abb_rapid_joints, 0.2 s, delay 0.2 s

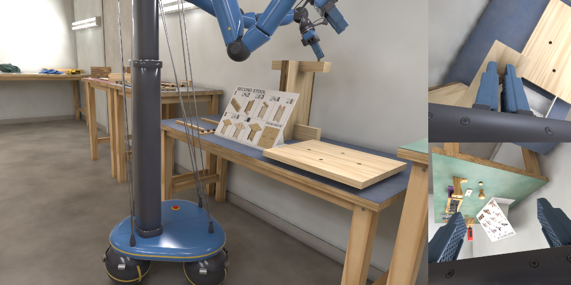R joints 50 14 133 2 -104 -4, 394 -576 1220, 46 -49 -74, 71 70 -2, 94. L joints -32 55 45 15 -71 152, 678 -230 1139, 27 -46 -85, -86 -50 0, 11. Torso joints 822. Base. Camera -505 -1345 1089, 47 85 -26, 88 -47 4
T_ROB_R: MoveAbsJ [49.9,13.8,132.7,2.3,-104.4,-3.5], vmax, fine, tool0;
T_ROB_R: g_MoveTo 94.0;
T_ROB_L: MoveAbsJ [-32.5,55.2,44.9,15.0,-71.5,151.6], vmax, fine, tool0;
T_ROB_L: g_MoveTo 10.6;
Set_torso [821.9];
Set_base [0.0,0.0,0.0];

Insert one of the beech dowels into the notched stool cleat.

T_ROB_L: MoveAbsJ [-32.5,55.2,43.3,15.1,-70.1,151.2], vmax, fine, tool0;
T_ROB_L: g_MoveTo 0.3;
Set_base [-0.1,0.1,0.0];
